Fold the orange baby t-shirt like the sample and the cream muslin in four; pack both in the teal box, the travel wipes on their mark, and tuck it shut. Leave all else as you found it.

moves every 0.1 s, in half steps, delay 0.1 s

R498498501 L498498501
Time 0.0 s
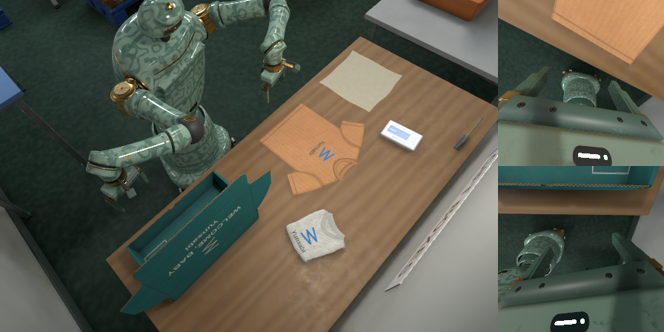C561 R384742362500600499448499414110e435713406 L506749473500600500448500414110e510702544

R498494501 L498494501e497488503
R499482502e495484505 L499482502e489466505
R497468503499500498500e490468511 L497466503499500498500e483446507
R495456503e487456514 L495452503e477434506
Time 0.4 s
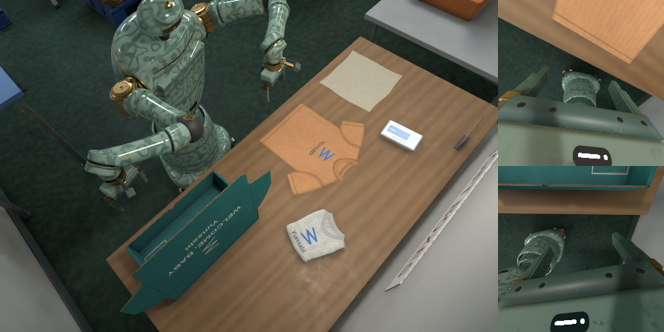C561 R384739362500600499448500415110e434711406 L506746473500600500448500414110e509699544

R496448501e485450514 L496444501e476432504
R500442500e487448514 L500442500e476434502
R500448500e487452514 L500448500e480442501
R498456501e488460511 L498456501e482452501
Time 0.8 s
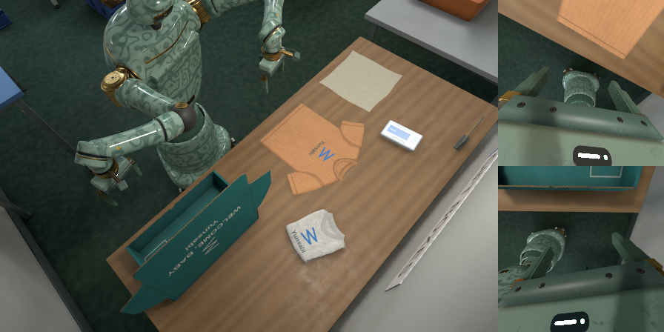C561 R384728362501600499448500414110e431700409 L505734473500600500448500414110e504684545

R498460501e488464511 L498460501e484456502
R500458500e488462511 L500460500e484454500
R500456500e488460511 L500456500e484452500
R498458501e488460511 L500458500e485456500
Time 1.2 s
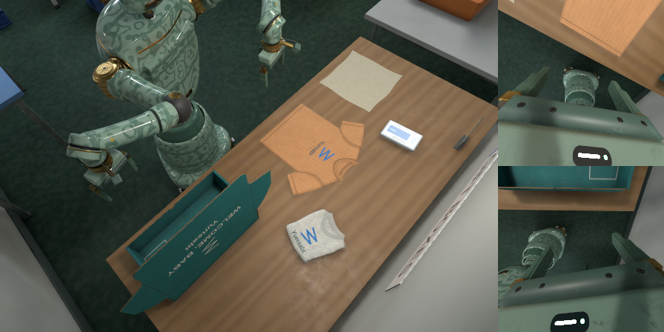C561 R384719362501600499448500414110e429691411 L505725473500600500448500414110e500674545

R500458500e488460511 L500458500e485456500
R502462499e490464511 L502464499e485458500
R500472500e492474508 L500474500e489466499
R500486500501500502500e495488505 L500488500e493480498
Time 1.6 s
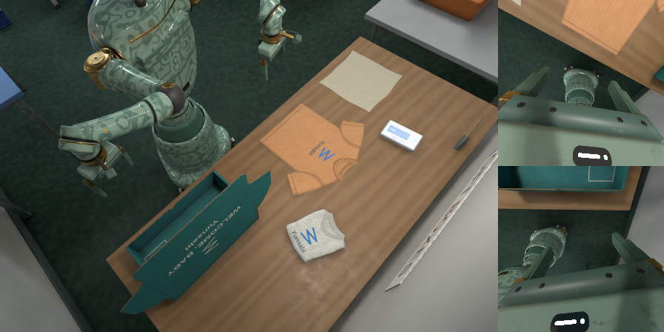C561 R384710362501600499448500414110e426683414 L506717473500600500448500414110e497664544

L502496499500500500500
hold
R500498500
hold
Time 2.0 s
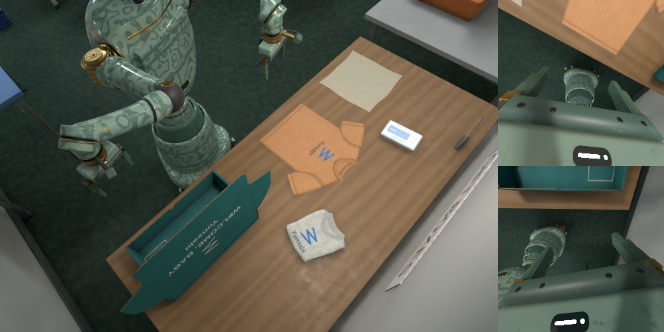C561 R384710362500600500448500414110e425682414 L506716473500600500448500414110e496662544

hold
hold
R498496499499500502500
R491492498499502504500
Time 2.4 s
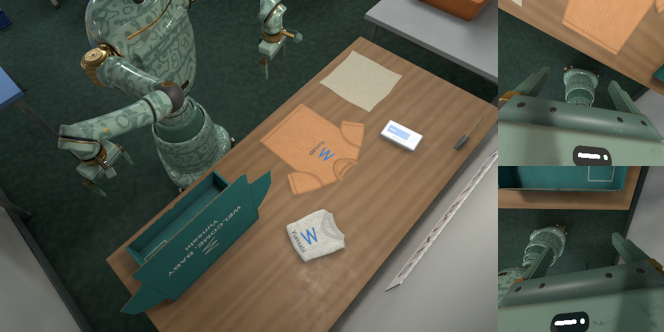C561 R384710362500600499448499414110e425681414 L506716473500600500448500414110e496662544

R487488497498502507500
R482484496497504511500
R480482495496504516500
R478478493497504519500
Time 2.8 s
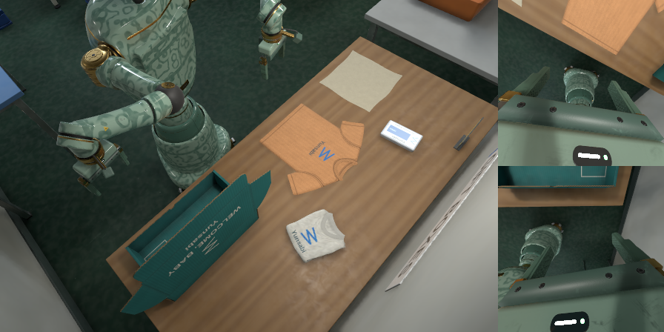C561 R381707361493600498446494416110e425682414 L506716473500600500448500414110e496662544

R473470493495506522500
R469464494494508526500e493522489
R469460494494508531500e490528486
R469456494492510533500e490528486
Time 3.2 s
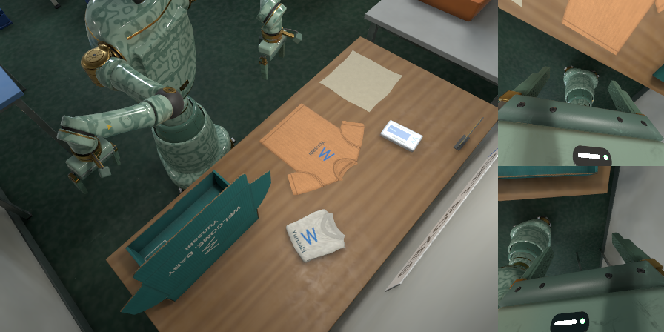C561 R376701359475597495445481419110e424686412 L506716473500600500448500414110e496662544

R472448495491510537500e491528488
R473442499492510541500e488532487
R480436501491512544500e486534487
R486430504488514549500e484536486
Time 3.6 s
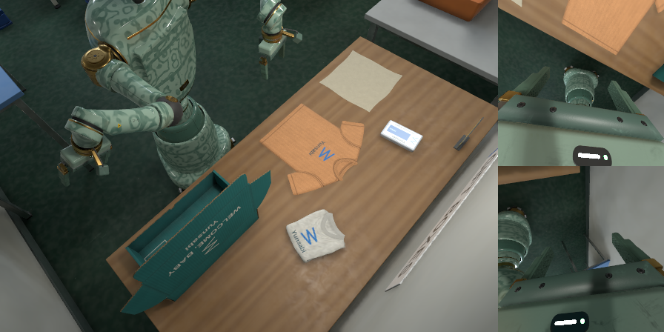C561 R370689358448585492447460425110e422692409 L506716473500600500448500414110e496662544

R495426505487514551500e484540488
R504422509484514556500e482542486
R518420514483514560500e480544487
R534422520482514565500e477546490
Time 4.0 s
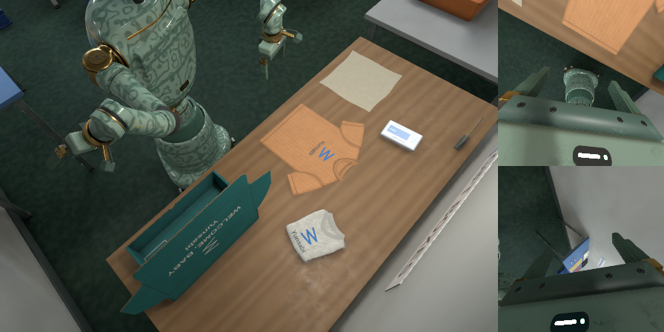C561 R370673360418557490461434436110e418700406 L506716473500600500448500414110e496662544

R552424524478514568500e472548489
R570430529476514573500e470550489
R588442535474514575500e468552490
R608458540473512579500e464552491
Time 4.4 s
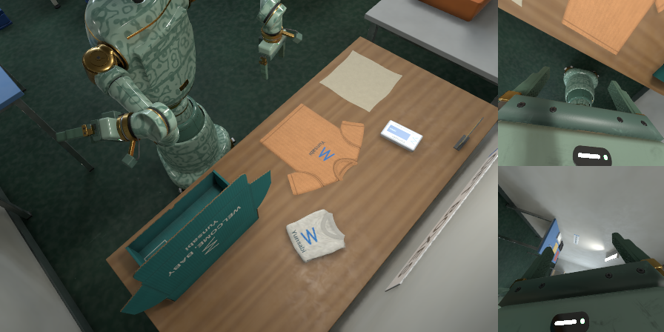C561 R383658365401508494495412452110e413710404 L506716473500600500448500414110e496661544

R625478544470508582500e461554492
R636498553469508587500e457554493
R652510574466518598500e446552489
R656510598465536604500
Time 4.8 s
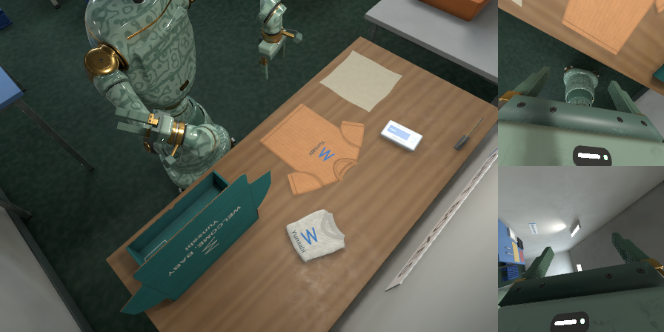C561 R410654376414449506548417471110e405721402 L506716473500600500448500414110e496662544

R648508606468554597500
R635514595468564583500
R634534578467568573500
R638562561466570569500
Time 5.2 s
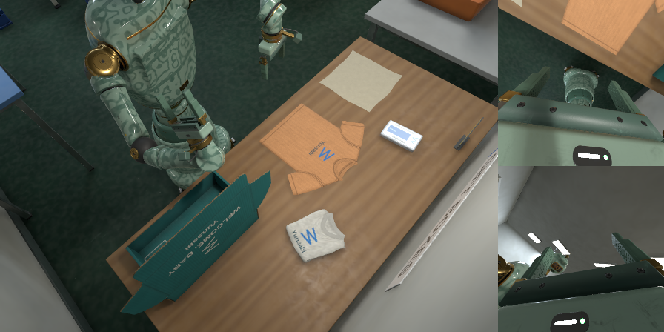C561 R441658397474414545580455460110e392727397 L506716473500600500448500414110e496662544

R637590541463572565500
R627618518459572563500
R614640493456572561500
R597658468453572558500
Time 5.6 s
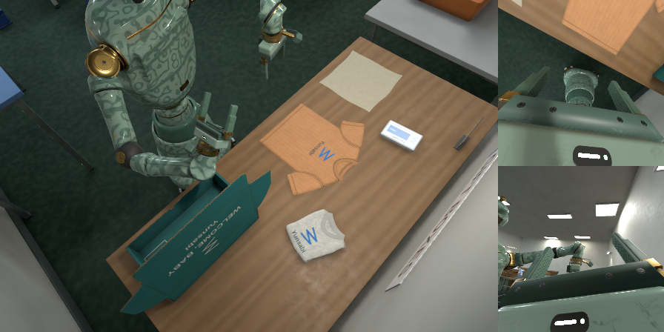C561 R469679404541434563568476430110e380727393 L506716473500600500448500414110e496662544

R576666449450572554500
R550654446451566548500
R534614472452552537500e452476482
R530536544461530518500e476466481
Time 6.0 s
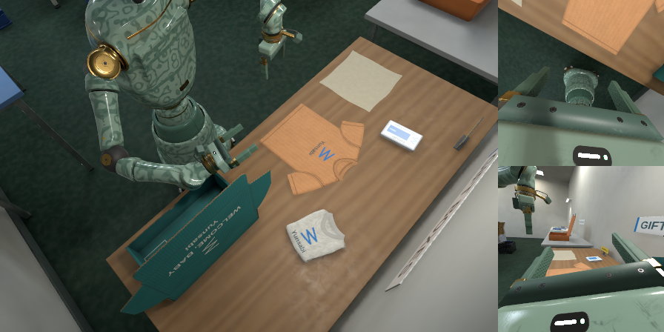C561 R484713395586479546538468413110e368727390 L506716473500600500448500414110e496662544

R525458626478508502500e502464483
R507416678490492492500e517464485
R483408688497484488500e521466486
R472416660497492488500
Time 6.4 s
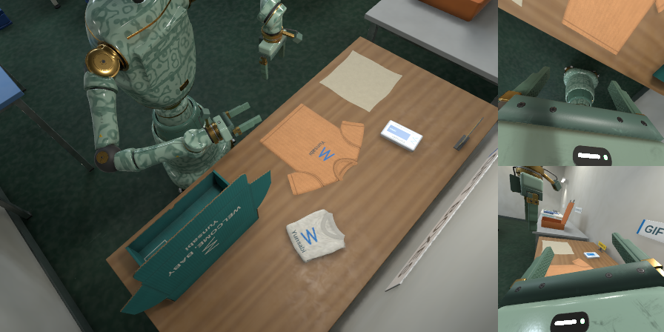C561 R488705423588486545535456418110e367720386 L506716473500600500448500414110e496661544

R496436586492514492500
R536466495483536498500e535468493
R561498432475548509500e537478499
R563526409468550521500e533480500
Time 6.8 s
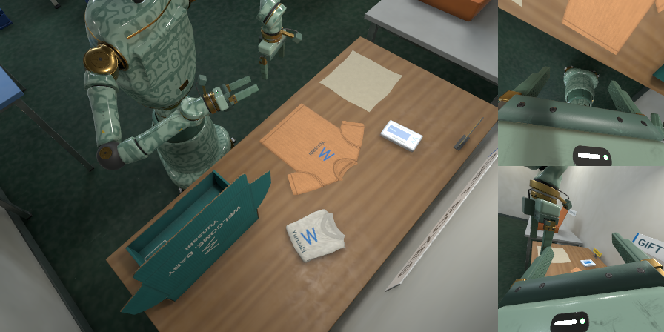C561 R490695435594487533521447418110e373713384 L506716473500600500448500414110e496661544

R554540405462546529500e531476500
R540552415458538538500e532476502
R526558425458530544500e532476502
R513564439457522550500e532476502
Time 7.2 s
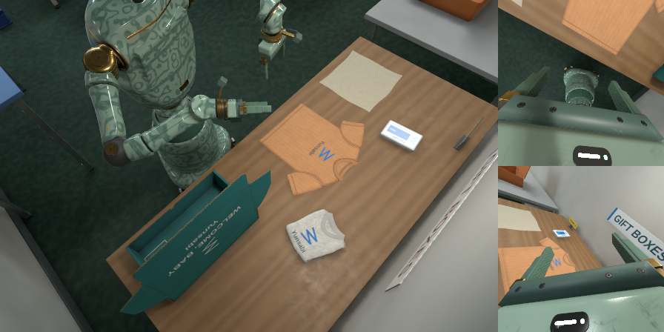C561 R501705416599514503512429431110e380708384 L506716473500600500448500414110e496661544

R499564451458512554500e530474503
R488558464459502556500e528474503
R479554475461492558500e528474505
R471550485466484559500e526474506
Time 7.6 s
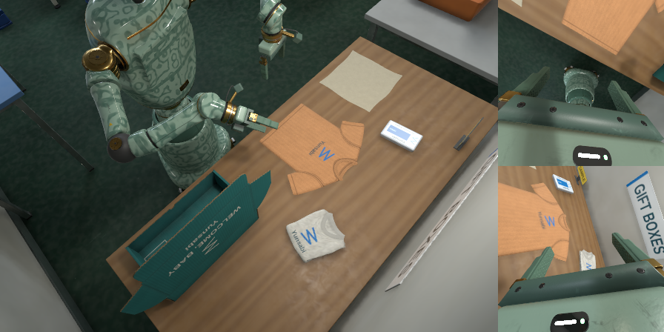C561 R500719407586550487540420455110e386703385 L506716473500600500448500414110e496662544

R465542493470478558500e526470506
R460536498471472555500e524474506
R457528503476468552500e520476505
R456520507480464549500e518478506
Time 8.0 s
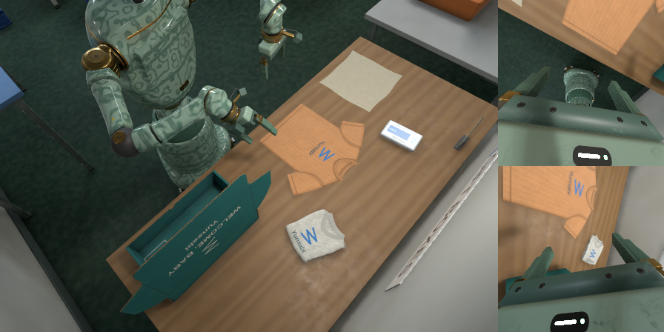C561 R493728405562577486576437484110e391698386 L506716473500600500448500414110e496662544

R457512511483460546500
R457506511486458543500
R458500513489456538500
R460496513493458535500
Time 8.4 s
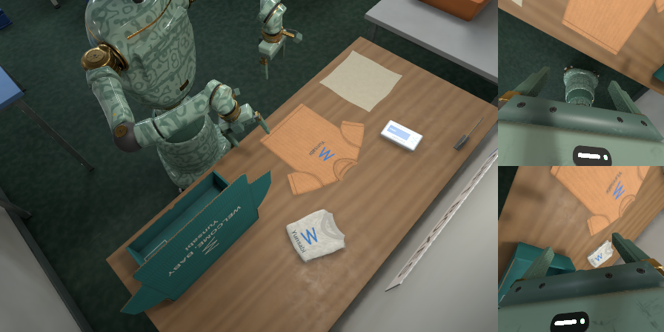C561 R484730407538592491592464516110e395692387 L506716473500600500448500414110e496661544

R462494512494458533500
R466490513495460528500
R470488512498462523500
R471488510499464521500
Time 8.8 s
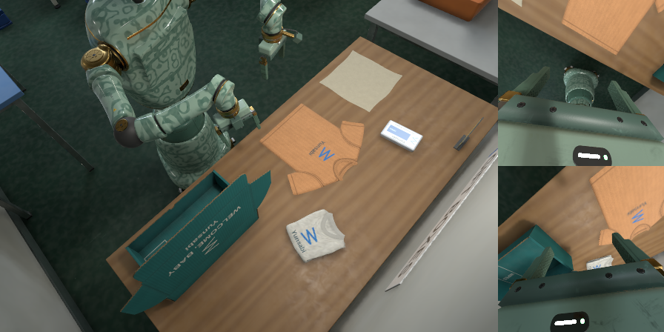C561 R476729409519598495588486546110e397688388 L506716473500600500448500414110e496661544

R475488507501466518500
R479488508500470516500
R483488507502476514500
R485488506501480512500
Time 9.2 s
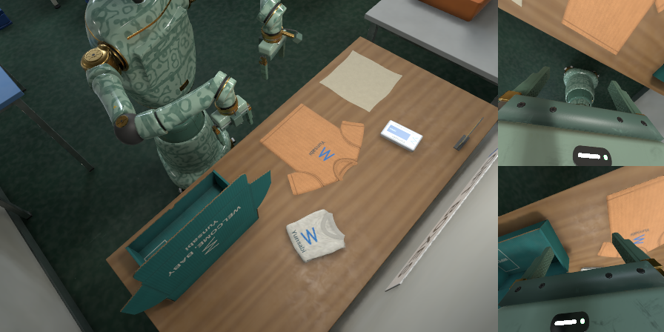C561 R471726411506600498575496566110e399685389 L506716473500600500448500414110e496661544

R487490505500482508500
R491492504502486506500
R494494502501490504500
hold
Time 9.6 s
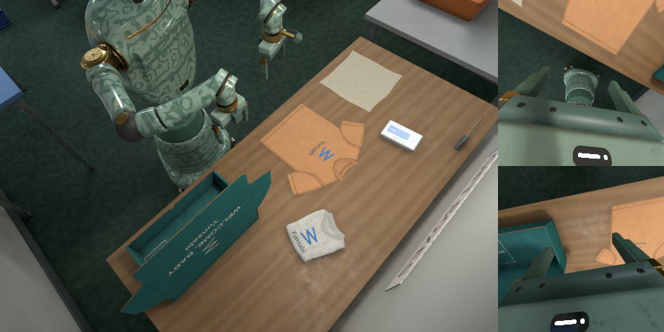C561 R469724412501600500566500575110e400683390 L506716473500600500448500414110e496661544

R498498501501498502500
hold
hold
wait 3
R497498503
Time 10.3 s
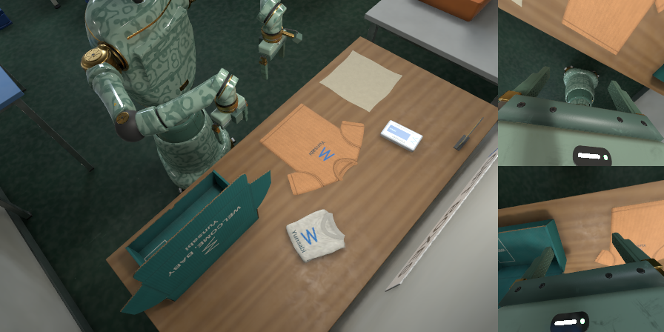C561 R469724412500600500565500576110e400683390 L506716473500600500448500414110e496661544

hold
hold
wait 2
B502501499
B504503498
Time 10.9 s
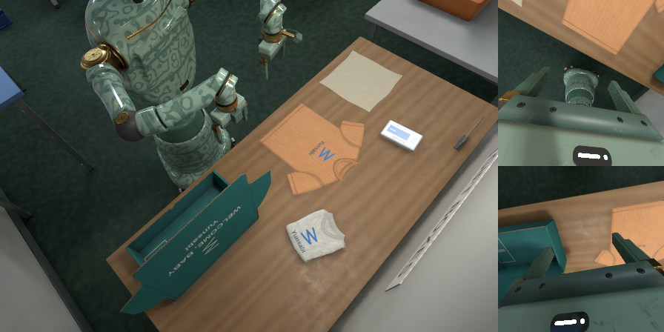C561 R468724412500600500565500576110e400683390 L506716473500600500448500414110e496661544

B506504496
B508506495
B510507494
B512508493
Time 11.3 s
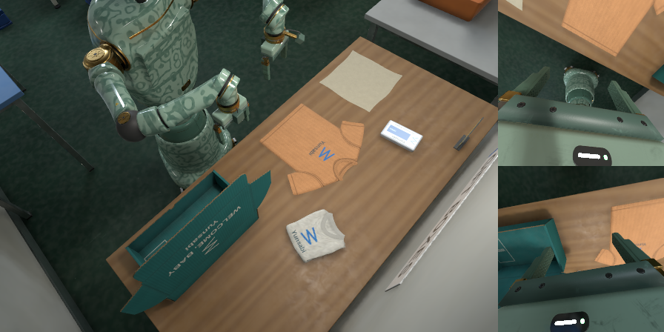C561 R470724411500600500566500575110e402683390 L508716472500600500448500415110e499662543

B513509493
R500500500 B515511492
B517512490
B518512489
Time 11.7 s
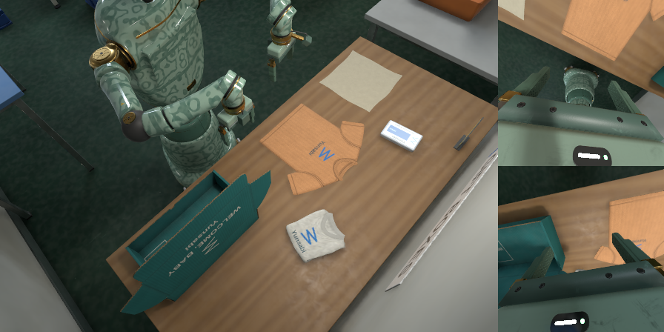C561 R475724409500600500568500574110e406683390 L514716469500600500446500416110e506661541

B519513489
B521514488
B522515488
B523515487
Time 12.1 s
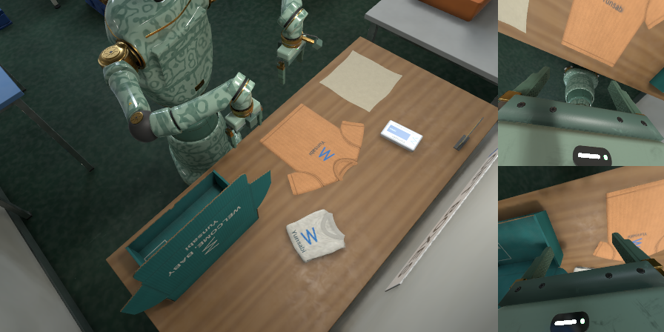C561 R481724406500600500570500571110e412683389 L522716465500600500443500418110e517661537

B523516487
B523516487
B524516486
B523516486
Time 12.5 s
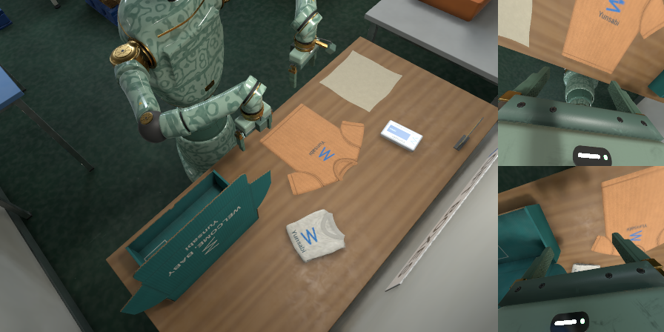C561 R489724403500600500573500569110e419683389 L532716459500600500440500420110e530661532

B523516486
B523516486
B523515487
B522515488
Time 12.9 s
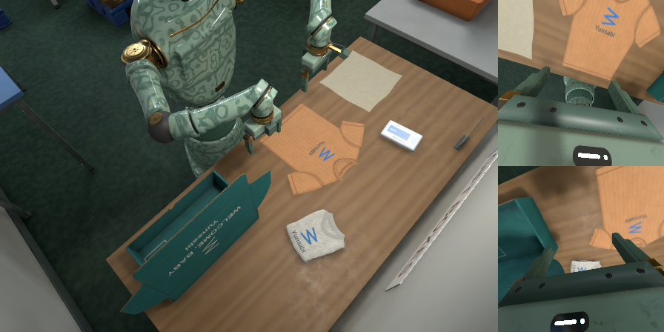C561 R496724399500600500576500566110e425683387 L542716454500600500436500423110e542661526

B521515488
B520514488
B519513489
B518512490
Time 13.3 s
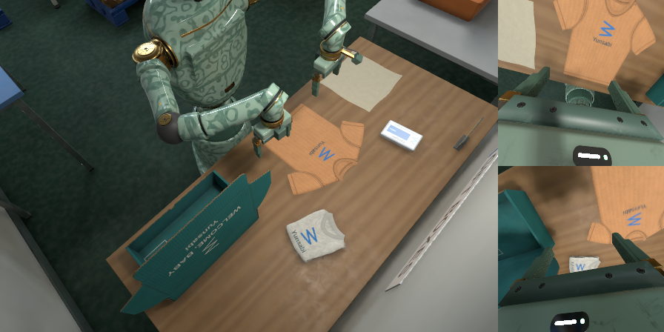C561 R503724395500600500578500563110e431683386 L551716448500600500434500425110e554661520

B516511491
B515510492
B513509492
B511508493
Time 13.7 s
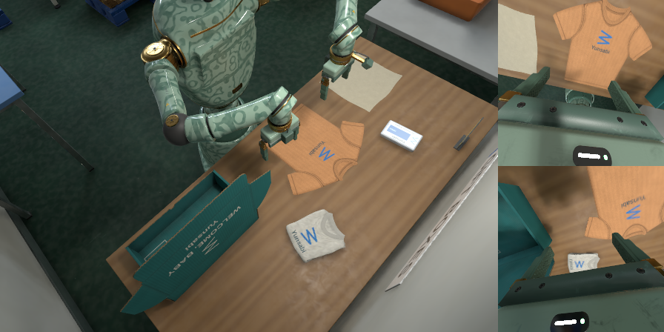C561 R508724392500600500580500560110e436683385 L557716443500600500432500427110e562662515

B509507495
B507505496
B505503497
B503502498
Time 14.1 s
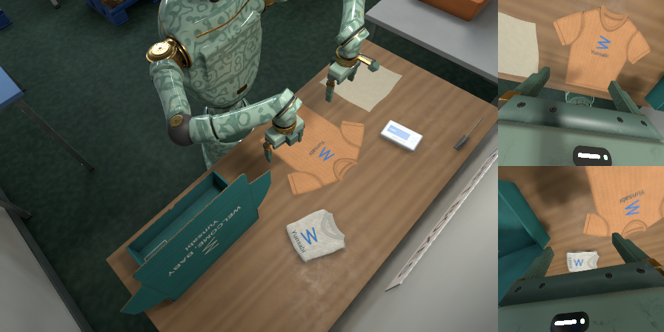C561 R511724390500600500581500559110e439683384 L561716441500600500430500428110e567661512

hold
hold
hold
hold
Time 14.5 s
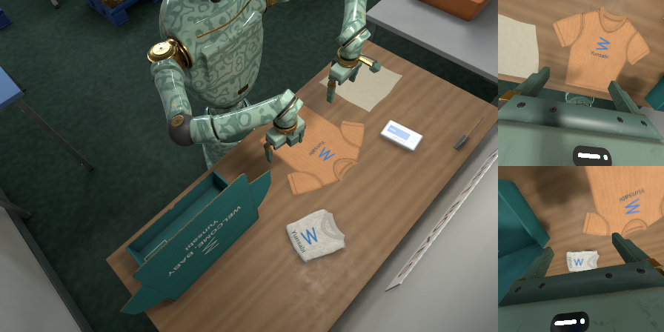C561 R511724389500600500581500559110e440683384 L562716440500600500430500429110e568661512

R500500500500500500497 L496500501500500500497
R502502499 L486504504
R504504499500498500493 L473508507500500500493
R507508496 L457514509
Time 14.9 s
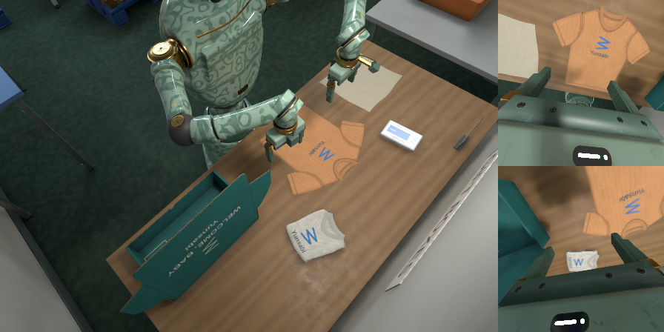C561 R511725389500600500581500559107e440683384 L560716440500600500430500429107e568661512

R511512493500496500492 L441520511500500500491
R514518492 L429528512
R514524492500496500491 L423534514500500500491
R514528492498496499500 L424536512
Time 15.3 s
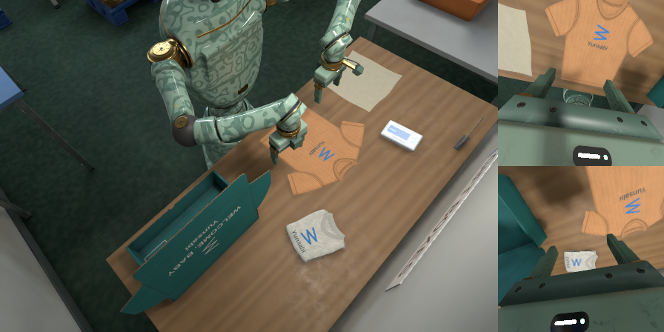C561 R513727388499600501579500561092e442685385 L551720442501600500430501429091e568661511

R515530494499496498491 L426538509501500502490
R515532494500496500500 L426542509
R513536495500494500492 L429546506500502500491
R513538495 L433546503
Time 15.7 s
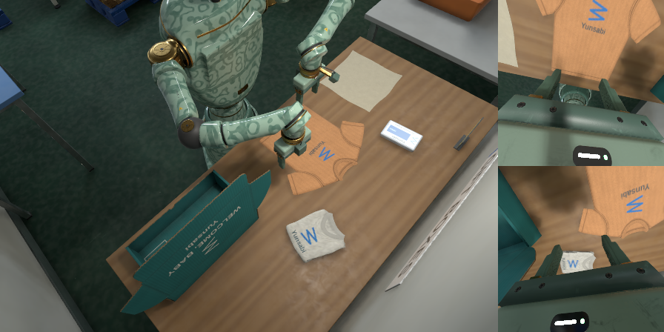C561 R517734386499600501578500563074e445690386 L532730444500600500430500428072e566662507

R513540495499496498491 L436548502499500502491
R514542496500494500500 L438550500
R514542496498494501491 L443550496500500500491
R512544497 L447550495
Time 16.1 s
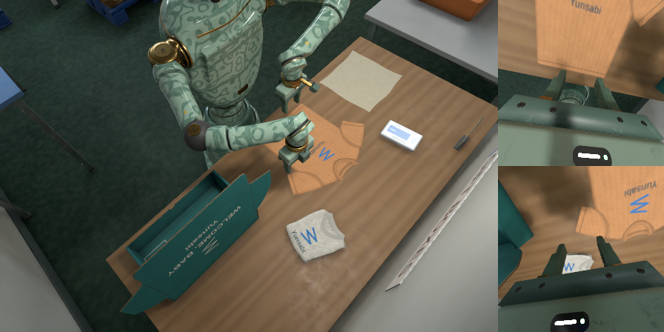C561 R520743385500600501575500566057e448696388 L518740444500600500430500429054e562666499

R512546497499496498500 L447554493
R512548499 L450556490
R510552499500496500500 L453558487
R510558499500496500500 L455562487e474552465
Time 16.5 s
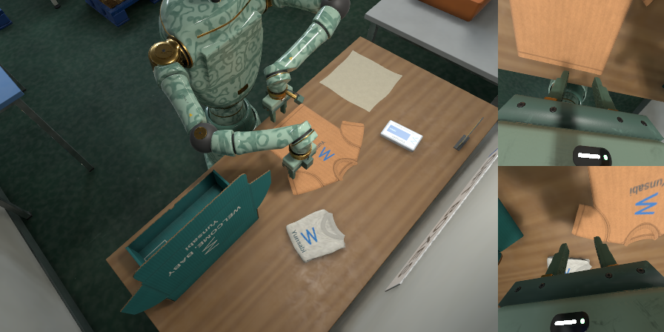C561 R523753384500600500573500568048e450702390 L507752442501600500430501429045e556673489

R512562499 L457566486e473556468
R510560499498498501500 L465562486e472550472
R507552502498496501500 L472554487e476540479
R504540501 L479542491
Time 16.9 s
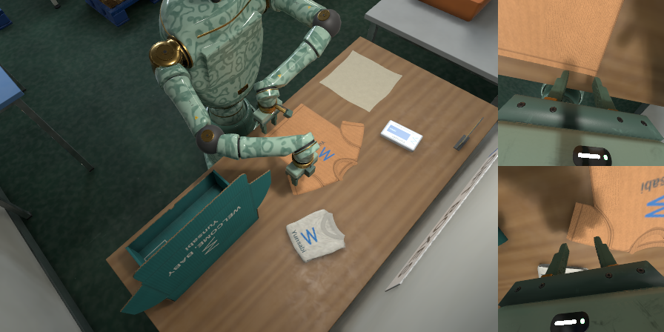C561 R526766384499600501572500570048e453709393 L498766439501600501430501429045e549683482

R504528501 L484528494
R502514501499500498500 L493514496
hold
hold
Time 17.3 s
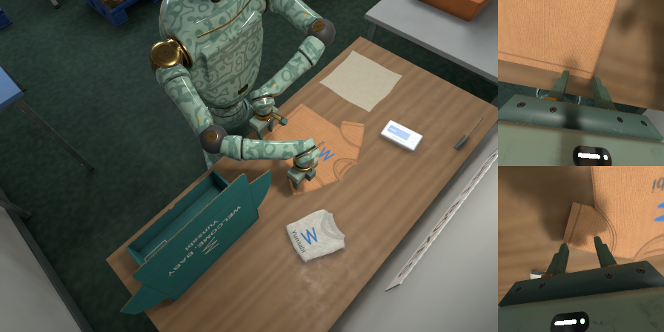C561 R526773384500600500571500571048e455713395 L495773437500600500430501429045e546689479

hold
hold
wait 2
R500498500 L501496502
hold
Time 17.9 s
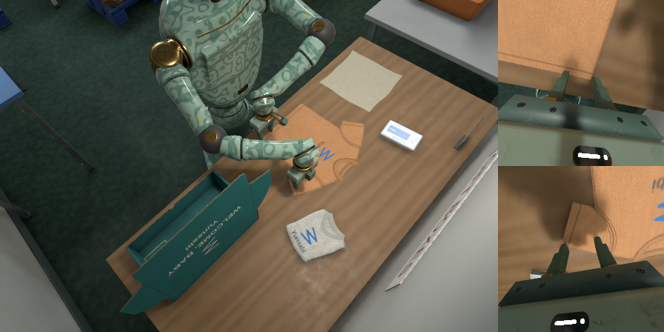C561 R526773384500600500571500571048e454713395 L495773437500600500430500429045e546689479

R500498500
L498500501
hold
R500502500 L498504501
R501510502 L500512500
R499518502 L502520501
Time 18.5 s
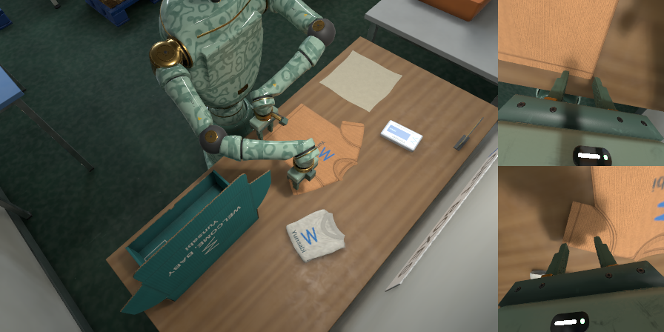C561 R527773384500600500571500571048e455713395 L495773438500600500430500429045e546689479

R498520501 L502522501499502502500
R498520501 L500522500
R501520502 L500520500
R501514502 L500516500
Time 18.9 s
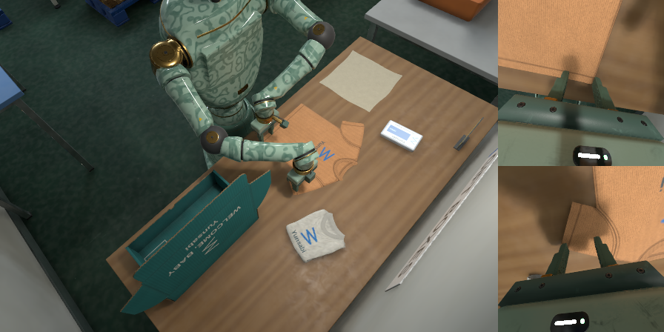C561 R526777384500600500571500571048e455715396 L496778437499600500429499429045e546692480

R498506501
R498500501
hold
hold
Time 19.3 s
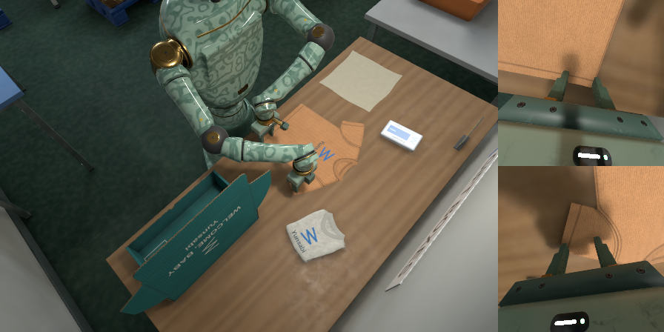C561 R526780384500600500571500571048e455716397 L496780437499600500429499429045e546694480

R500500500 L501500502
R500504500 L501502502
R501506502 L498504501
R499506502 L498504501
R498506501 L499504502
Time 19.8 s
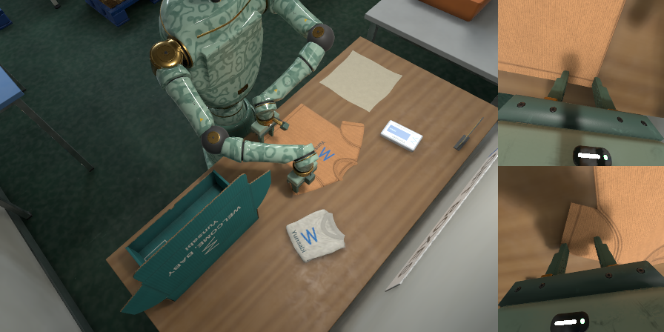C561 R527780384500600500571500571048e455716397 L496780437499600500429499429045e546694480

R498506501 L501504502500500500497
R500506500 L500506500500500500496
R500506500 L500506500
L500506500500500500503
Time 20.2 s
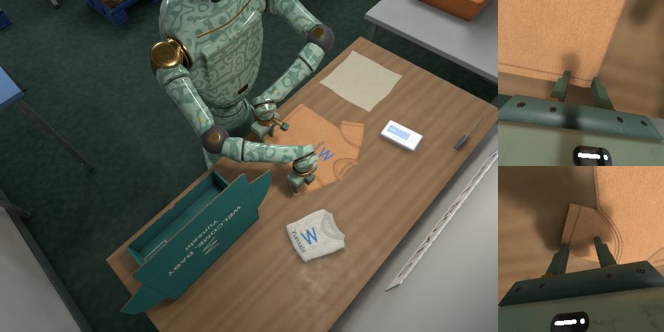C561 R527781384500600500571500571048e455717397 L496781438500600500429499429041e546695480

hold
hold
L500504500
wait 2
R498506501500498500493 L500504500500500500493
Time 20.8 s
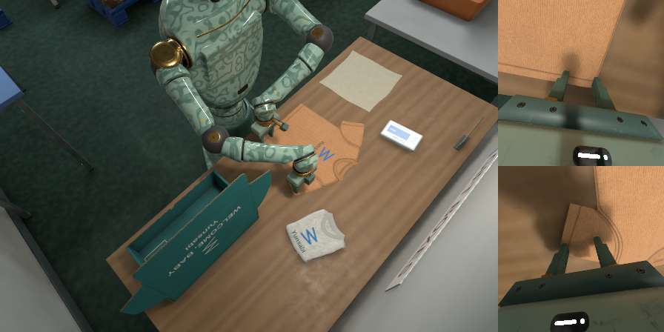C561 R527781384500600500571500571048e455717397 L496781437500600500429500430044e545695479

hold
hold
hold
R500504500501500502495 L500504500498498501497
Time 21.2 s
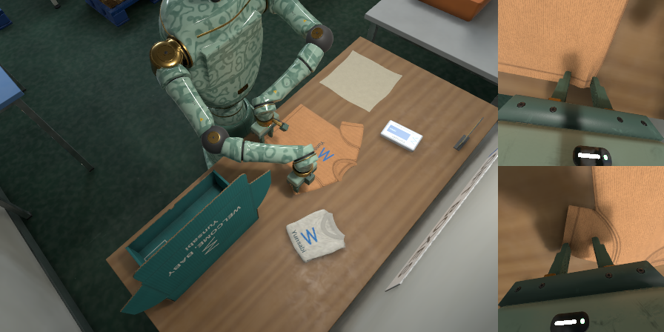C561 R527781384501600500570499571042e455717397 L496781438500600500429500430037e545695479

hold
R498506499 L500506500501500502500
hold
R498506499500500500495 L500504500500500500494
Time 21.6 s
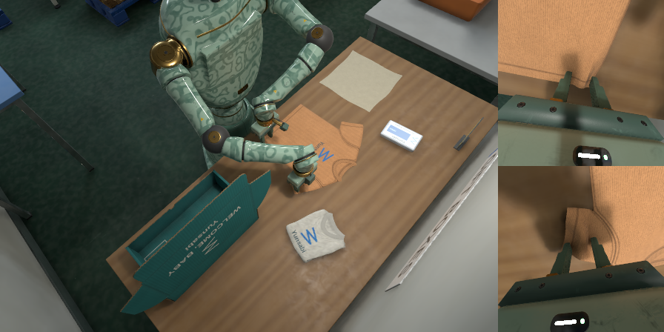C561 R527781384500600501570500571037e456717397 L496782438500600500429500429035e545695479

hold
hold
hold
R498506501498500501495 L498504501499500502496
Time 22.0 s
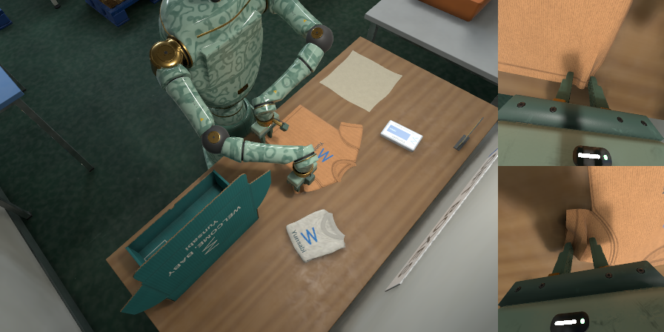C561 R527781384500600501570499571032e455717397 L496781438500600500429500429029e545695479

hold
hold
L498504501500500500500
R498506501500500500495 L500504500500500500495
